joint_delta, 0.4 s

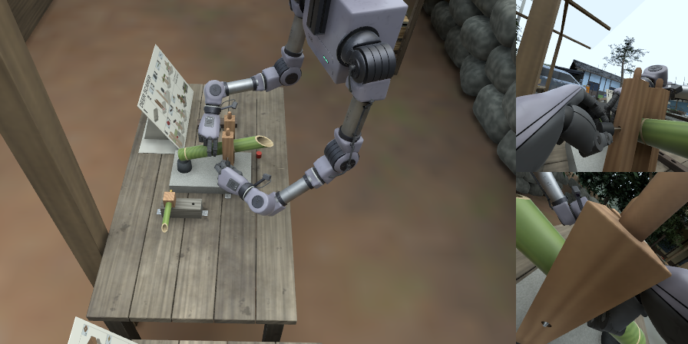R joints 0 2 88 -135 72 103, 420 -69 162, 8 11 -99, 36 92 13, 44, tips 15 15 125, 23 73 125, 5 74 125, -12 43 56, -28 40 51. L joints -2 2 59 -76 68 104, 396 40 178, -7 -90 -42, -82 30 -50, 15, tips 15 -30 124, 22 -60 125, 5 -60 125, -12 -43 55, -28 -40 51. Torso joints 603. Base. Camera 646 1003 1327, -23 -60 -76, -95 31 5

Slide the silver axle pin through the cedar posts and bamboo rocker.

R500501501500501501485t506548482i498476493m500478492r500500500l500499500 L492483508485492498486t506458478i498522490m500521488r500500500l500500500 B500500500
